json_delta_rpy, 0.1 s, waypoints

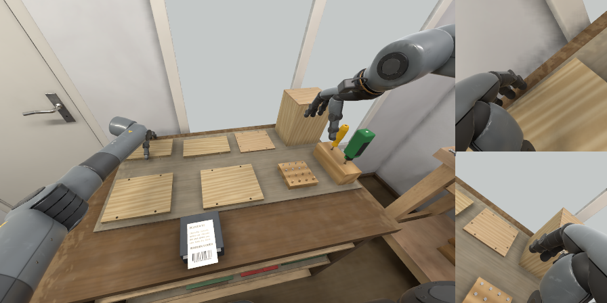R 504 -337 304, 0 0 -100, 100 0 0, 96, tips 17 -13 122, 29 106 123, 6 107 125, -18 107 121. L 794 283 28, 0 0 -100, -100 -1 0, 96, tips 17 31 112, 31 -123 112, 6 -124 113, -20 -124 110. Base. Head -8 43. Camera 132 -12 575, 73 -10 -68, -14 -99 0

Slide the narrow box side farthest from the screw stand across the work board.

{"right": {"position": {"x": -0.1, "y": 0.1, "z": 0.0}}, "left": {"position": {"x": 0.5, "y": -0.8, "z": -5.7}, "rotation": {"roll": 0.1, "pitch": -0.2, "yaw": -0.3}, "thumb": {"thumb_x": -0.1, "thumb_y": 0.2, "thumb_z": -0.3}, "index": {"index_x": 0.4, "index_y": 0.7, "index_z": 0.2}, "middle": {"middle_x": 0.0, "middle_y": 0.0, "middle_z": 0.1}, "ring": {"ring_x": -0.4, "ring_y": 0.2, "ring_z": 0.1}}, "base": {"forward": 0.3, "left": 0.0, "turn_left": 0.0}, "head": {"pan": 0.0, "tilt": -0.2}}
